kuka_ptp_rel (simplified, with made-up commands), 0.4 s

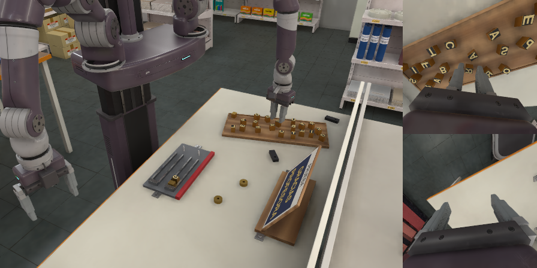R joints 55 42 18 95 0 25 -55, 294 -521 173, -1 1 -100, 0 100 1, 94. L joints 24 58 21 97 1 5 65, 384 329 53, -1 0 -100, -100 1 1, 29. Torso joints 888. Base. Camera 945 -686 751, -57 59 -57, 73 69 -2

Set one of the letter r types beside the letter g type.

L: PTP_REL {A1 0.27, A2 2.32, A3 0.01, A4 -2.00, A5 -0.67, A6 -0.25, A7 1.39}
